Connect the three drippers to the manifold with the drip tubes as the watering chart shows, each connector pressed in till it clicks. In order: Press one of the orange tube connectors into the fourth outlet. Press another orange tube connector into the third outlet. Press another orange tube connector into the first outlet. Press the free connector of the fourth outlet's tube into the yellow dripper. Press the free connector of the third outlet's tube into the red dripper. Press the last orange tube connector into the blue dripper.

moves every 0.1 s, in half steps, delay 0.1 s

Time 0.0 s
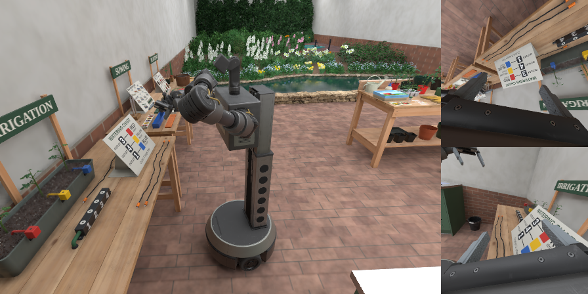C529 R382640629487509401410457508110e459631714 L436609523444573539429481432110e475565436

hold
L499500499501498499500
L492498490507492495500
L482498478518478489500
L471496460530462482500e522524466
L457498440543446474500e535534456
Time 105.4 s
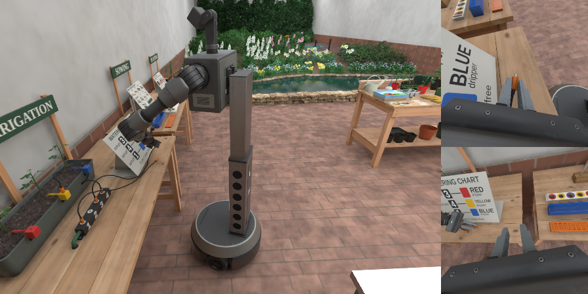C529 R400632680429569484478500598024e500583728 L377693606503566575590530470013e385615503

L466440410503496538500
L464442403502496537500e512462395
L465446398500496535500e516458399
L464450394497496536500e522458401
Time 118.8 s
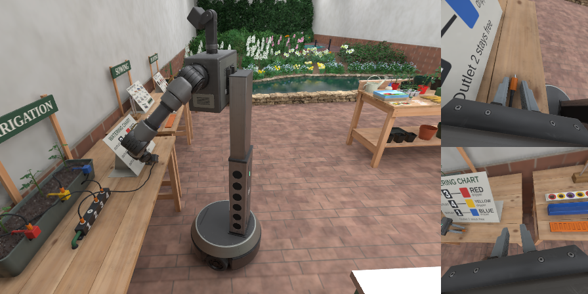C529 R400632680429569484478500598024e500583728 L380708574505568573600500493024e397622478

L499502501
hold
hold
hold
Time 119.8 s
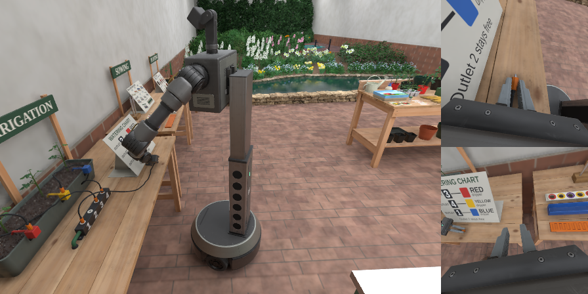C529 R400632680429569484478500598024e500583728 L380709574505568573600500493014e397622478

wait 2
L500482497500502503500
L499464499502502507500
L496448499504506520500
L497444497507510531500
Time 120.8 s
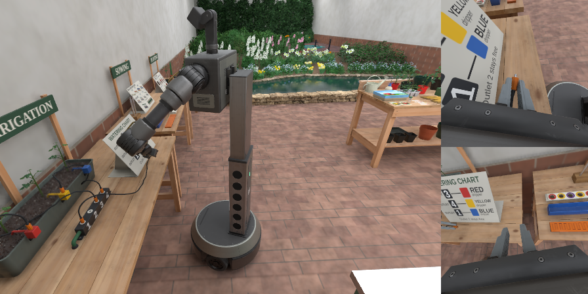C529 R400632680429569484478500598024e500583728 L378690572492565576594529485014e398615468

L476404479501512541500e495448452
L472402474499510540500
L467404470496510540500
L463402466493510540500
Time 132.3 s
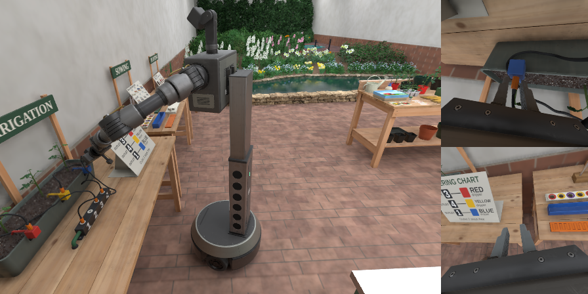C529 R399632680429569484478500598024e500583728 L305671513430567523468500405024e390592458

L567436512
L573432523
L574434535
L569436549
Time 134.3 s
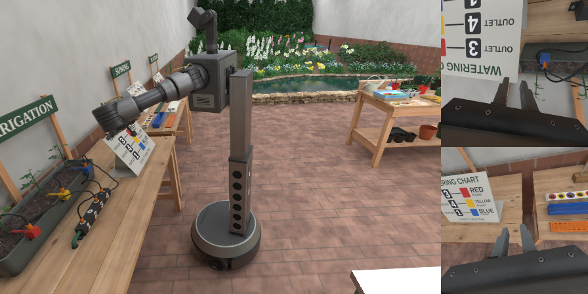C529 R400632680429569484478500598024e500583728 L336642534430567523468500405024e389580453

hold
hold
hold
hold
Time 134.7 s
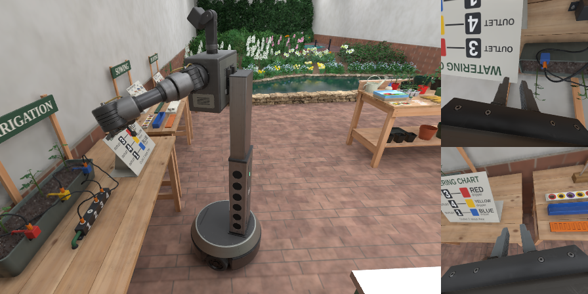C529 R400632680429569484478500598024e500583728 L336642534430567523468500405024e389580453

done
